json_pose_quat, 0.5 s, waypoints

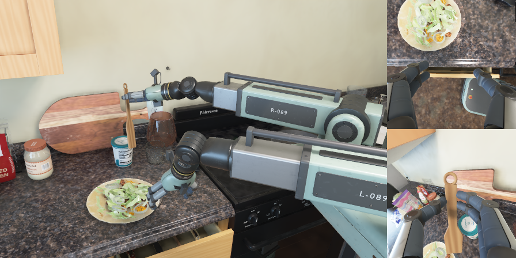R 583 -644 293, 80 -52 -29, -60 -74 -31, 17, tips 0 -17 145, 12 17 146, -12 17 147. L 501 -256 132, 11 -42 -90, -98 -17 -4, 85, tips 0 52 145, 12 -51 147, -12 -50 146. Camera 640 440 707, -24 -86 -45, -97 25 5
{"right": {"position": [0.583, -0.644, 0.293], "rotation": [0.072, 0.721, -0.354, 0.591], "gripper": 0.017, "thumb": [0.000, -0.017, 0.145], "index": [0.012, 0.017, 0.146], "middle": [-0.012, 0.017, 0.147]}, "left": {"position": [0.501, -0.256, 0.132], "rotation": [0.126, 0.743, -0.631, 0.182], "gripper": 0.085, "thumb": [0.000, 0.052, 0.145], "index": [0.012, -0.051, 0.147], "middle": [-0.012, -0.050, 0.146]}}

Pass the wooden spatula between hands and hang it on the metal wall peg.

{"right": {"position": [0.490, -0.738, 0.364], "rotation": [0.349, 0.567, -0.387, 0.637], "gripper": 0.002, "thumb": [0.000, -0.002, 0.138], "index": [0.012, 0.005, 0.142], "middle": [-0.012, 0.002, 0.142]}, "left": {"gripper": 0.086, "middle": [-0.012, -0.051, 0.146]}}
